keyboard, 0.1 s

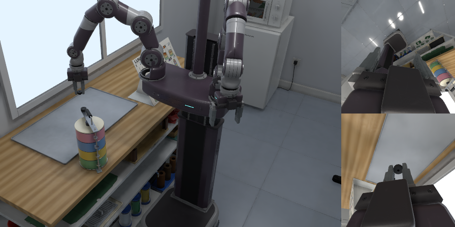R -419 934 1545, -1 100 0, -98 -1 -19, 24. L 239 786 1119, 0 100 -1, -97 0 -24, 94. Base. Camera 1174, 2 56 83, 100 -4 0

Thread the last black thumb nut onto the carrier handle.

R> d7 r10 s17 q6 x24
